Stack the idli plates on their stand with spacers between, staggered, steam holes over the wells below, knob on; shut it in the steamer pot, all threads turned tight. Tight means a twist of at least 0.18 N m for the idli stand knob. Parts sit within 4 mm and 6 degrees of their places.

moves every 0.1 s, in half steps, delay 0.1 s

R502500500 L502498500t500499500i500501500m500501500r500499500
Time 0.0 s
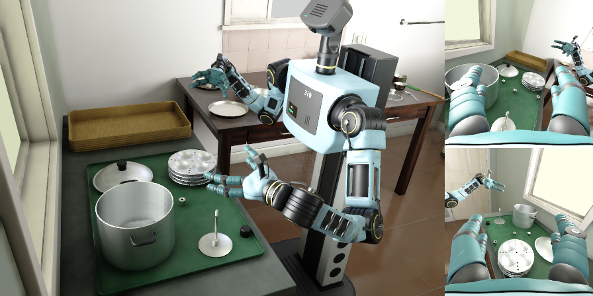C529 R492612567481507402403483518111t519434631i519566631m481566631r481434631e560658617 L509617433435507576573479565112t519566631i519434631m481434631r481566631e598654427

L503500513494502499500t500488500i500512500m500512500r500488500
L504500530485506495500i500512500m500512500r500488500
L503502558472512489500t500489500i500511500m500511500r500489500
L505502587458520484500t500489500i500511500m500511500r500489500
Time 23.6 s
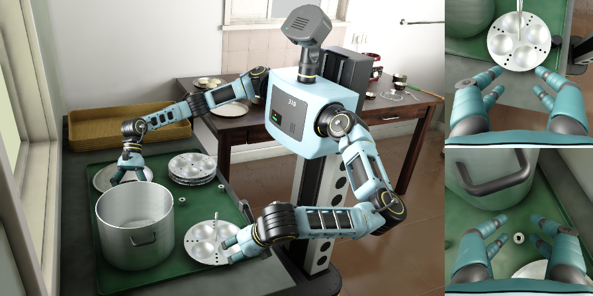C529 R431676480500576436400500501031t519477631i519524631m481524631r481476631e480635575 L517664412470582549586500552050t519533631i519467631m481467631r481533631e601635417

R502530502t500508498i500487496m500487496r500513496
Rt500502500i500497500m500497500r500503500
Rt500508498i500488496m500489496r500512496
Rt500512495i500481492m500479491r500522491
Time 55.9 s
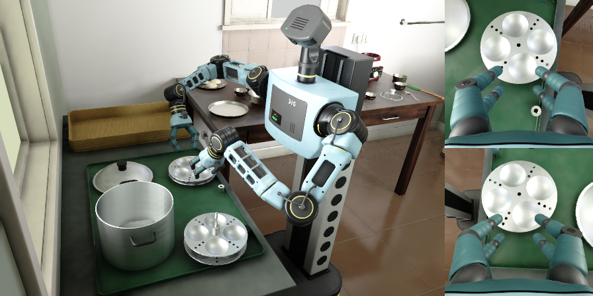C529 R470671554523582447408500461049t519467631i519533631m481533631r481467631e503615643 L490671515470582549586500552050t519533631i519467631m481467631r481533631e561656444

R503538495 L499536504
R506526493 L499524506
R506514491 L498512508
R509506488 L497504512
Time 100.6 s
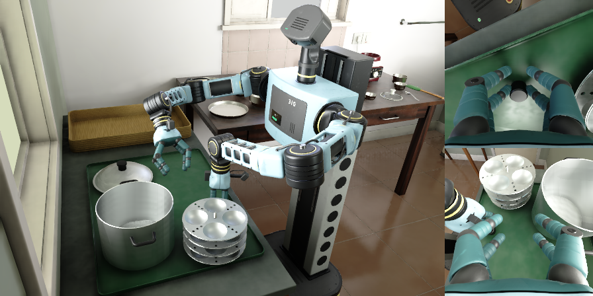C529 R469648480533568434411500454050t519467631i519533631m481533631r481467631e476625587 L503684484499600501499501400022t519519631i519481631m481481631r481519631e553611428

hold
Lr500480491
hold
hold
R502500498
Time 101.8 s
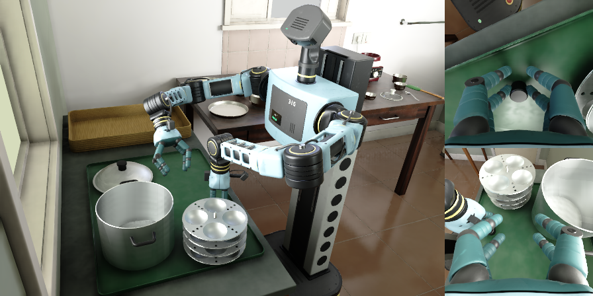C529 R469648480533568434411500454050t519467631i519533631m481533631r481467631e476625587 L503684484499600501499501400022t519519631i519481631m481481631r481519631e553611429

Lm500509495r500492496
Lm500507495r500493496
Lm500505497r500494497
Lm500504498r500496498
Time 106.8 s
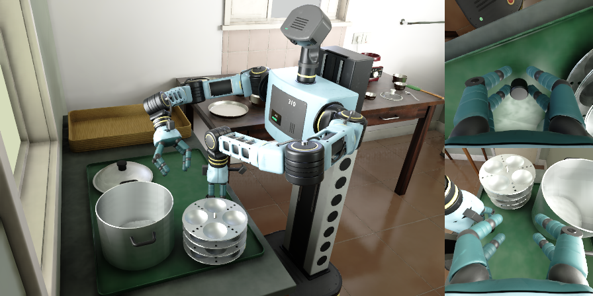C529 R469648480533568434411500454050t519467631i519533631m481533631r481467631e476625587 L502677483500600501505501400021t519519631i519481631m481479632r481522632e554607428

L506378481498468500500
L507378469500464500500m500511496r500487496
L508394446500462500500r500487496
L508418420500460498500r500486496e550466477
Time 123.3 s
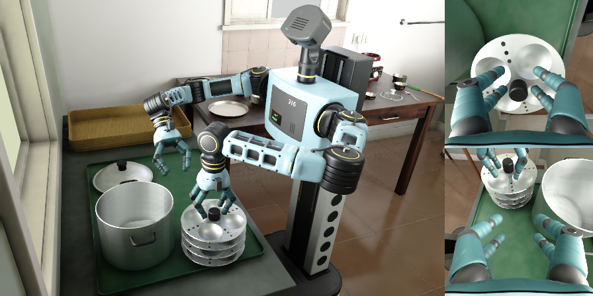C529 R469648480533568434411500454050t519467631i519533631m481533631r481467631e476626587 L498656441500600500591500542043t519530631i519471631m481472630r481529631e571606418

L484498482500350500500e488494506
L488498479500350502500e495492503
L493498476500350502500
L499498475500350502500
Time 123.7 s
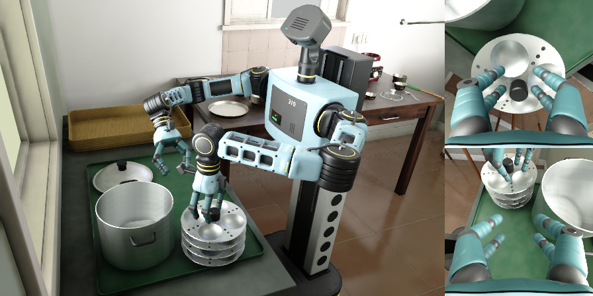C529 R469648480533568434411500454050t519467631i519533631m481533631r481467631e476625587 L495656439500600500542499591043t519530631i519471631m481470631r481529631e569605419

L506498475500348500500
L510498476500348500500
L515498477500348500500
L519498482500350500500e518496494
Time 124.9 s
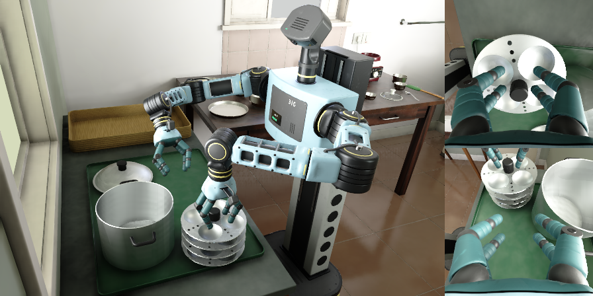C529 R469648480533568434411500454050t519467631i519533631m481533631r481467631e476626587 L503656432500600500414500449043t519530631i519471631m481470631r481529631e578603416

L516498522500350500500
L511500525500350500500e502492500
L506498528500348498500
L502500527502348500500
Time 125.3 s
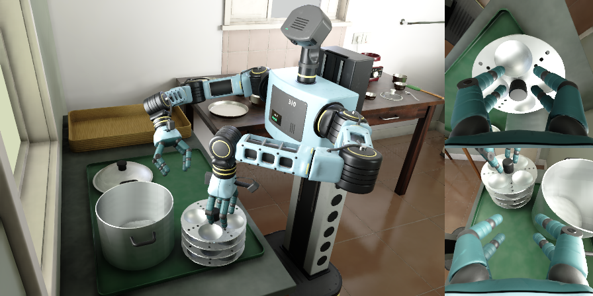C529 R469648480533568434411500454050t519467631i519533631m481533631r481467631e476626587 L505656435500600500477500403043t519530631i519471631m481470631r481529631e580603416

L496498526502354500500
L493498521502366500500
L490498516502394500500
L494498509500434500500
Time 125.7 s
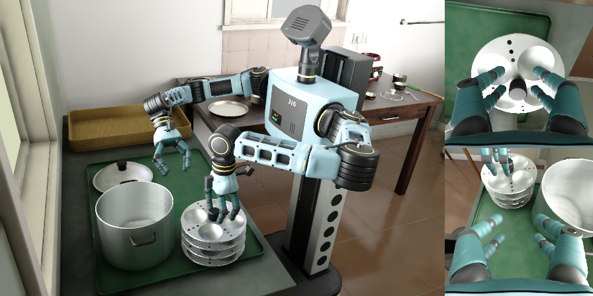C529 R469648480533568434411500454050t519467631i519533631m481533631r481467631e476626587 L505656439500600500552500414043t519530631i519471631m481470631r481529631e578602416

L497500505500468500500
hold
hold
hold
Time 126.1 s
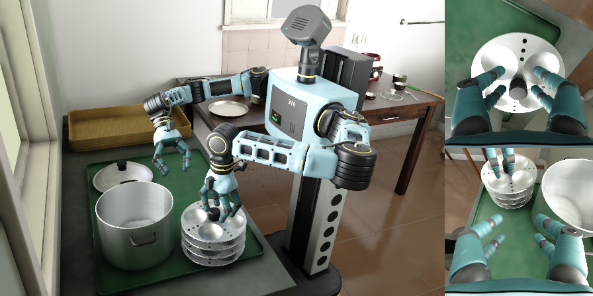C529 R469648480533568434411500454050t519467631i519533631m481533631r481467631e476626587 L504656440500600500568500427043t519530631i519471631m481470631r481529631e577602417

hold
Lt500489500i500510500m500511500r500490500
Lt500494499i500508499m500508499r500493499
Lt500496500i500503500m500504500r500497500
Lt500496500i500504500r500496500
Li500504501
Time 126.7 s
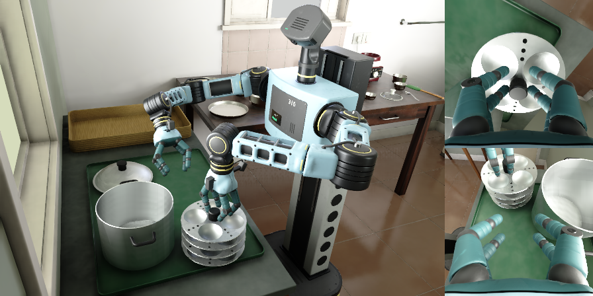C529 R469648480533568434411500454050t519467631i519533631m481533631r481467631e476626587 L504656440500600500568500427030t519524631i519477631m481476631r481523630e577602417

Lt500496500
Lt500495498i500507498m500510497r500492498
Lt500490496i500516493m500521493r500483494
Lt500489495i500518492m500523492r500480492
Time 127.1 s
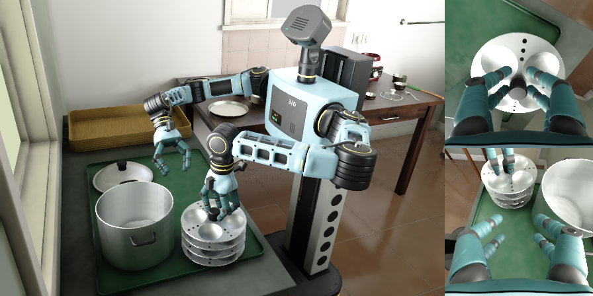C529 R469648480533568434411500454050t519467631i519533631m481533631r481467631e476626587 L504656440500600500568500427018t519517630i519483630m481477631r481521631e577602417

Lt500494498i500510496m500519494r500484494
L504498499500518500500t500508504i500489505m500503501r500499501
L509500496500550500500m500504500
L512500490500588500500m500505500r500498501e509498498
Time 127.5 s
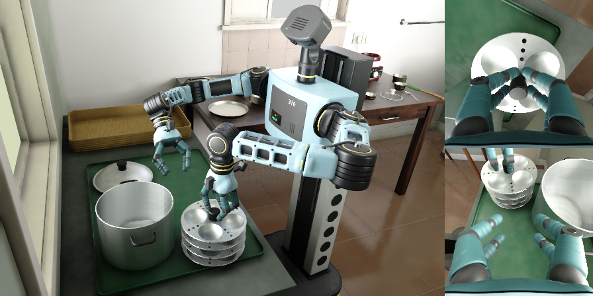C529 R469648480533568434411500454050t519467631i519533631m481533631r481467631e476626587 L504656440500600500565500424008t519514630i519490628m481477632r481521631e577602417

L514502485500618500500
L511502480498636500500t500501500m500507499r500496499
L506502475498646500500m500507499
L502500474498650500500m500508499r500495499
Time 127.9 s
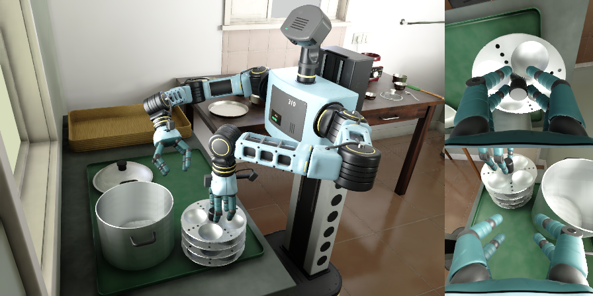C529 R469648480533568434411500454050t519467631i519533631m481533631r481467631e476626587 L505656437500600500510500401021t519519631i519482631m481478632r481522632e579602416

L496500474498650500500m500508498r500495499
L491502477500650500500m500509498r500494499
L486502480500650500500r500494498e483502504
L481500483498652500500m500510497r500493498e480500506
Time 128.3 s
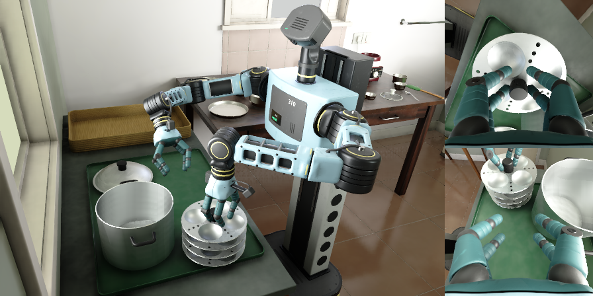C529 R469648480533568434411500454050t519467631i519533631m481533631r481467631e476626587 L504656434500600501435500424022t519519631i519481631m481478632r481522632e579604416

L478500487498652502500e476498507
L475500492498652502500m500511497r500492498
L474500496500650502500
L475500503500650502500r500491497
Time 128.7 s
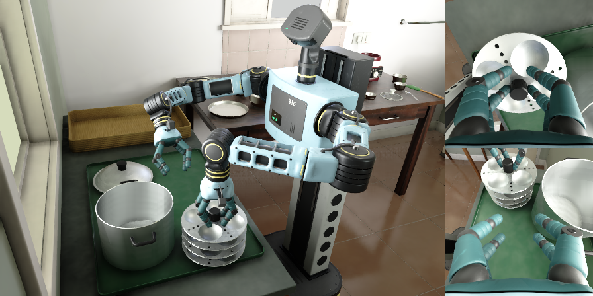C529 R469648480533568434411500454050t519467631i519533631m481533631r481467631e476625587 L501656432500600501400500495022t519519631i519481631m481479632r481522632e576604417

L476502507500650502500m500512496
L478500514500652502500r500490497
L481500518498652502500
L485500523500652502500m500512496r500489497e482496508
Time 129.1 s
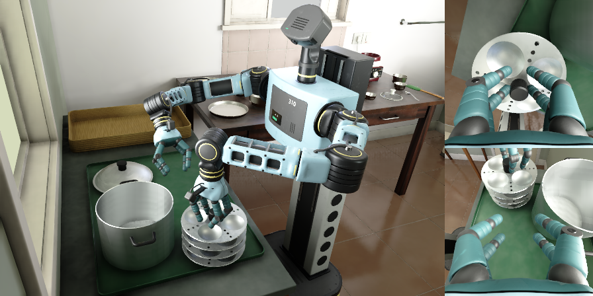C529 R469648480533568434411500454050t519467631i519533631m481533631r481467631e476625587 L497656433500600501427500569022t519519631i519481631m481479632r481522632e573605418

L488500526500650502500m500513496r500489496e484500507
L494500527500650502500r500488496e488496506
L500500529500652502500
L506500528500652502500r500487496
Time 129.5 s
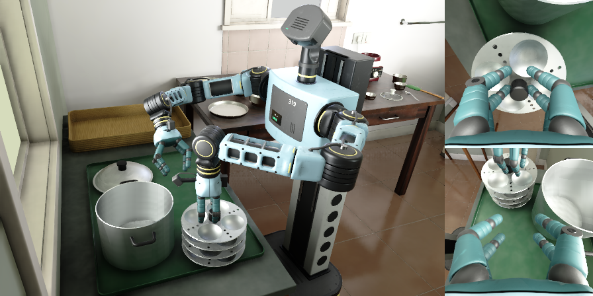C529 R469648480533568434411500454050t519467631i519533631m481533631r481467631e476625587 L495656436500600500499500600022t519519631i519481631m481479631r481522631e570604419

L510500527500652500500m500514496
L515500524500652500500r500486496
L520500521500652500500m500514496
L521500515500644500500m500514495r500485495
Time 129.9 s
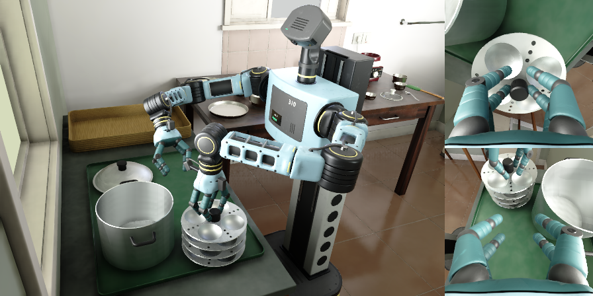C529 R469648480533568434411500454050t519467631i519533631m481533631r481467631e476626587 L497656440500600500573500569022t519519631i519481631m481479631r481522632e570605419

L522500511500634500500m500515495
L519500506500606500500
L514500503500568500500r500484495
hold
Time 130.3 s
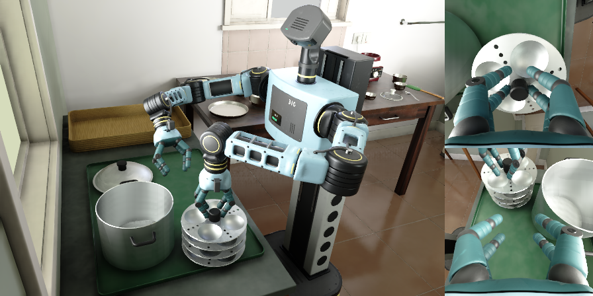C529 R469648480533568434411500454050t519467631i519533631m481533631r481467631e476626587 L500656441499600500600501507022t519519631i519481631m481480631r481522631e573606418

Lm500516495r500483495
hold
Lm500516494r500482494
hold
Lt500511500i500489500m500505496r500493496
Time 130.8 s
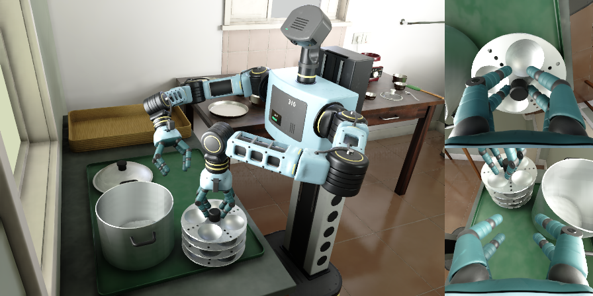C529 R469648480533568434411500454050t519467631i519533631m481533631r481467631e476626587 L500656441500600500600500498022t519519631i519481631m481479631r481521632e573606417

Lm500503496r500495496
Lm500502497r500496497
Lm500501498r500498498
Lm500500499r500499499
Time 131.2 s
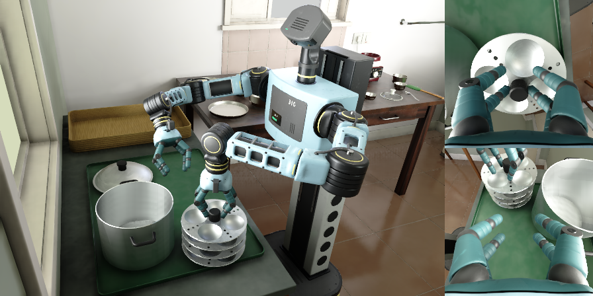C529 R469648480533568434411500454050t519467631i519533631m481533631r481467631e476626587 L500657441500600500600500498041t519529631i519472631m481478629r481522630e573607417

Li500499500m500499500r500501499
Lm500497501r500502500
Lm500496501r500503500
L498498502500482500500m500494502r500505501e493494503
L492498500500448500500r500505502
L486498499500412500500r500505502
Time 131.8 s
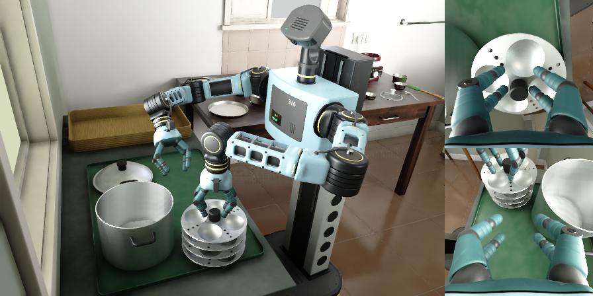C529 R469648480533568434411500454050t519467631i519533631m481533631r481467631e476626587 L500656441500600500600500502044t519530631i519470631m481473630r481526630e573606417

L482500498500382500500r500503501
L481500494500364500500m500499500
L482498488500354500500e482494508
L484498482500350500500e486492507
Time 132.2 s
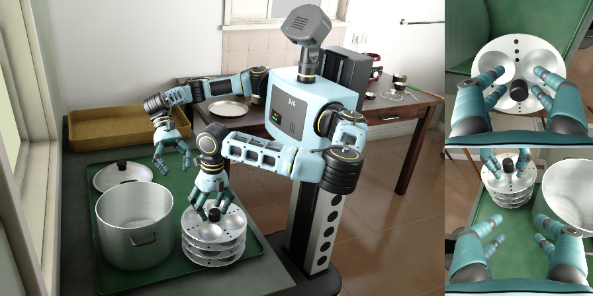C529 R469648480533568434411500454050t519467631i519533631m481533631r481467631e476625587 L497657440500600500580500559044t519530631i519470631m481471631r481530631e571606418

L489498477500348500500e493490505
L493498476500348502500
L499498475500348502500
L506498475500350502500
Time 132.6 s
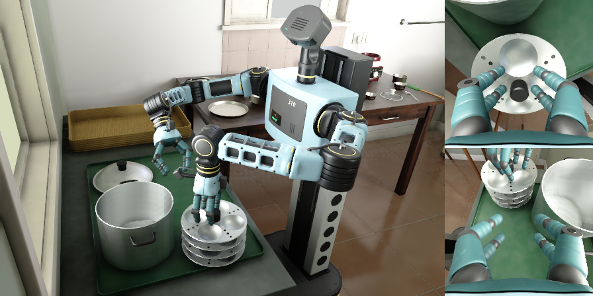C529 R469648480533568434411500454050t519467631i519533631m481533631r481467631e476626587 L495657437500600500512500599044t519530631i519470631m481470631r481530631e570604419

L510498476500350500500
L515498477500350500500
L519498482500348500500
L522498484500348500500e518494494
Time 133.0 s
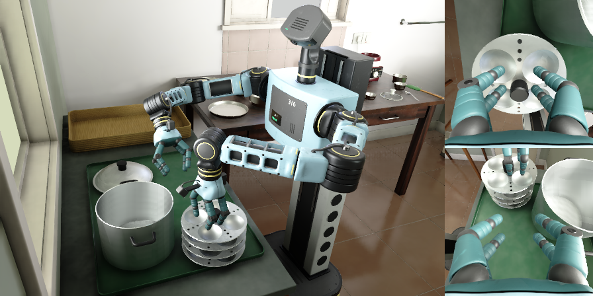C529 R469648480533568434411500454050t519467631i519533631m481533631r481467631e476626587 L496656433500600500436500577044t519530631i519470631m481470631r481530631e572605418

L525498489500348500500
L528498494500350500500
L529498500500350500500
L527498506500350498500
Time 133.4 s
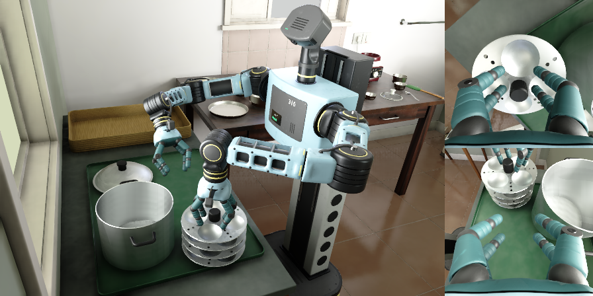C529 R469648480533568434411500454050t519467631i519533631m481533631r481467631e476626587 L500656431499600500400499507044t519530631i519470631m481470631r481530631e575604417

L526498510502348498500
L523498515502348500500e513494497
L520498519500348500500e511492498
L517498522500348500500e506490499
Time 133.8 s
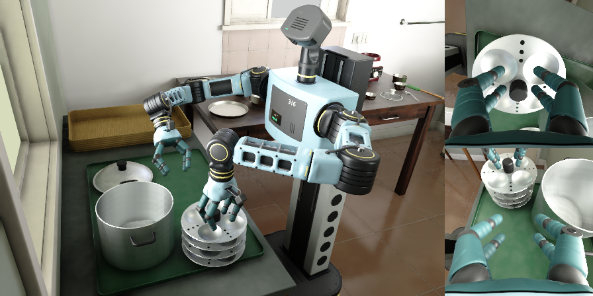C529 R469648480533568434411500454050t519467631i519533631m481533631r481467631e476625587 L504656432500600500427500432044t519530631i519470631m481470631r481530631e579604416

L513498525500348498500
L506500526502348500500
L500500527502350500500
L496500526502356500500
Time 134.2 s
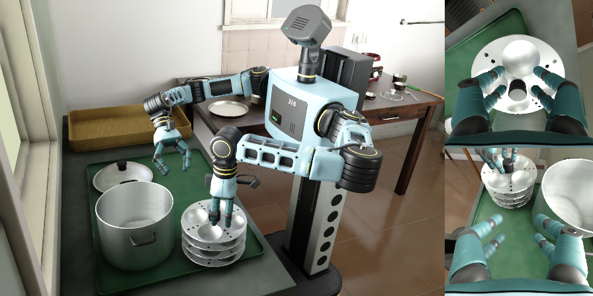C529 R469648480533568434411500454050t519467631i519533631m481533631r481467631e476625587 L506656436500600500499500400044t519530631i519470631m481470631r481530631e580603416

L491498523502366500500
L490498516500394498500e482492506
L494498509500432500500e487492505
hold
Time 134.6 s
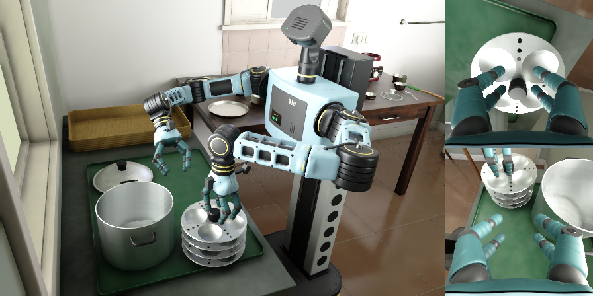C529 R469648480533568434411500454050t519467631i519533631m481533631r481467631e476625587 L504656439500600500562500422044t519530631i519470631m481470631r481530631e578602416

hold
hold
hold
hold
Lt500489500i500511500m500511500r500489500
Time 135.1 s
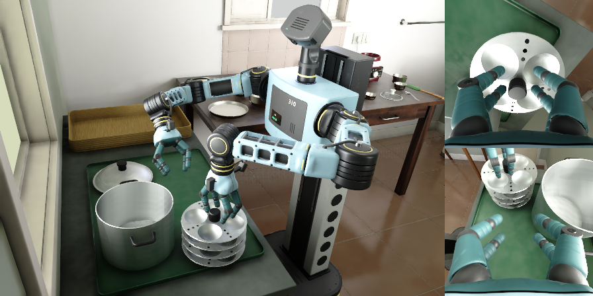C529 R469648480533568434411500454050t519467631i519533631m481533631r481467631e476625587 L504656439500600500569500428044t519530631i519470631m481470631r481530631e578601417

Lt500494498i500509498m500509498r500491498
Lt500496500i500504500m500504500r500496500
Lt500497500i500502500m500501500r500497500
Lt500491498i500512496m500514496r500488497
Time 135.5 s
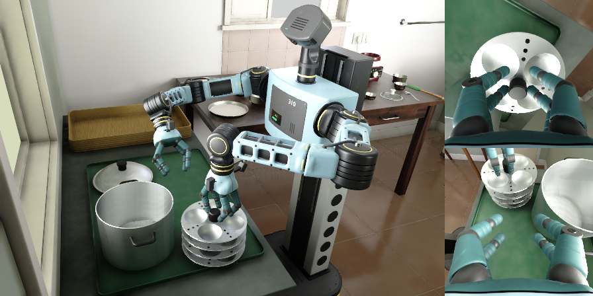C529 R469648480533568434411500454050t519467631i519533631m481533631r481467631e476625587 L504656439500600500569500428030t519524631i519478631m481475631r481523631e578601417

Lt500483494i500525490m500526490r500476491
Lt500482492i500528487m500531486r500472487
Lt500491496i500516493m500527489r500477490
Lt500510505i500484507m500504501r500500501
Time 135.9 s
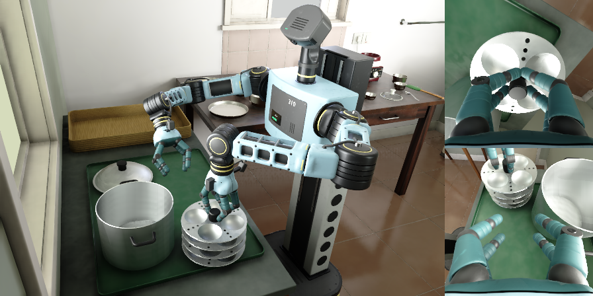C529 R469648480533568434411500454050t519467631i519533631m481533631r481467631e476625587 L504656439500600500569500428000t519509626i519497624m481477631r481519630e578601417

hold
L504498499500518500500i500485506m500506500
L507502495500550500500m500507499
L513502489500588500500m500508499r500497500
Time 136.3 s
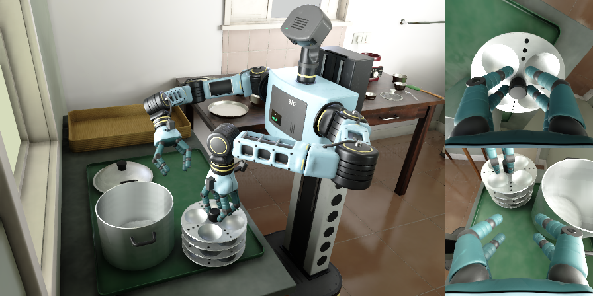C529 R469648480533568434411500454050t519467631i519533631m481533631r481467631e476625587 L504656439500600500566500425019t519518631i519483631m481476632r481521631e578601417

L514502483500618500500m500509498
L511502478500636500500m500509498
L508500475498646500500m500510498r500497499
L502500474498650500500m500511497e500502500
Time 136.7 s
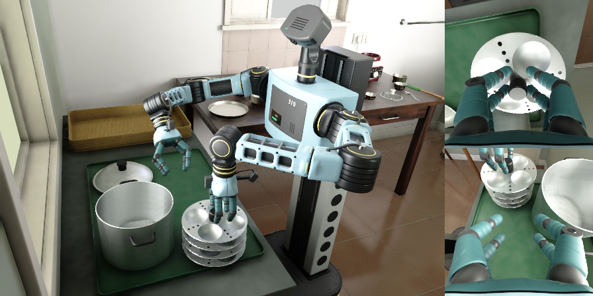C529 R469648480533568434411500454050t519467631i519533631m481533631r481467631e476625587 L505656437500600501511501401021t519519631i519481631m481477632r481521632e580603416

L496500474498652500500r500496499e496500501
L489500477498652500500m500511497e487500503
L482500480500652500500m500511497r500495499e483502504
L479500483500650500500m500512497e478504505
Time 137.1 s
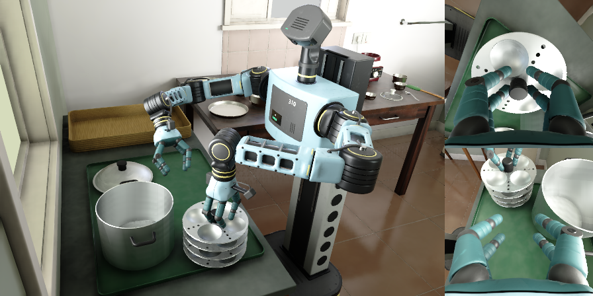C529 R469648480533568434411500454050t519467631i519533631m481533631r481467631e476625587 L505656433500600500436500423021t519519631i519481631m481478632r481521632e580603416

L476500488500650502500m500512496r500494498e480502506
L475500494500650502500m500513496
L473500500498652502500
L474500506498652502500r500493498
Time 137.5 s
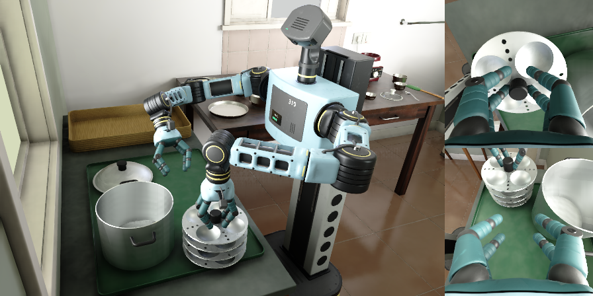C529 R469648480533568434411500454050t519467631i519533631m481533631r481467631e476626587 L501657431500600501400500494021t519519631i519481631m481479632r481521631e577604417

L475500511498652502500m500514495
L478500517500652502500
L481500522500650502500m500514495r500492498
L484500525500650502500e480500508
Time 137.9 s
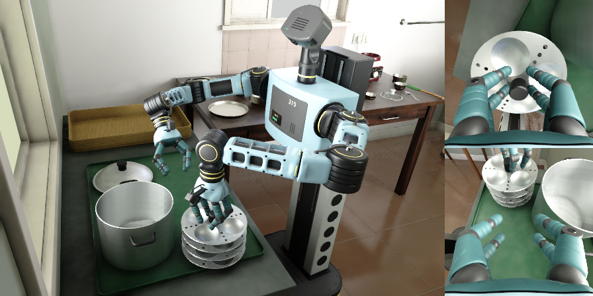C529 R469648479533568435411500454050t519467631i519533631m481533631r481467631e476626587 L497657432500600500427500568021t519519631i519481631m481479632r481521631e573605418

L489500528500650500500m500515495r500491498e484498507
L495500530500652500500
L501500531500652500500r500490498
L507500530500652500500
